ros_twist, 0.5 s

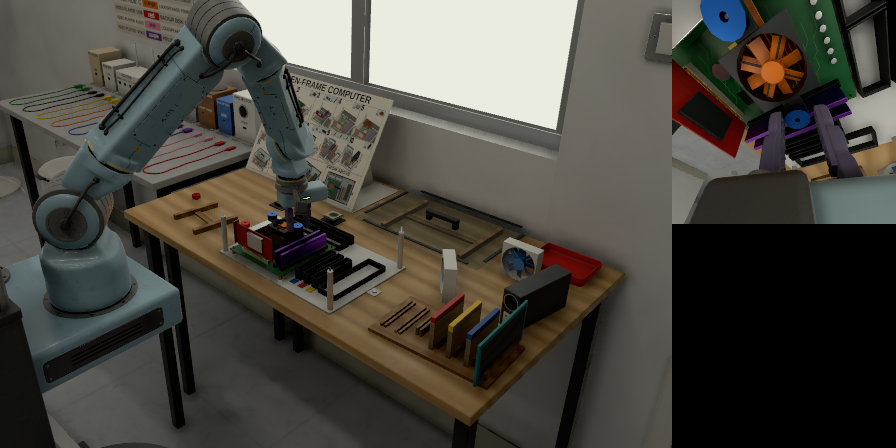R 482 -103 82, 0 0 -100, 95 -32 0, 28. Base. Camera -375 -1028 742, 65 60 -46, 68 -73 0

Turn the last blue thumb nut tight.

twist: {linear: {x: 0.005, y: -0.008, z: 0.001}, angular: {x: 0.00, y: 0.00, z: 0.56}}
gripper: {position: 0.018}
cmd_vel: {linear: {x: 0.000, y: 0.000}, angular: {z: 0.000}}
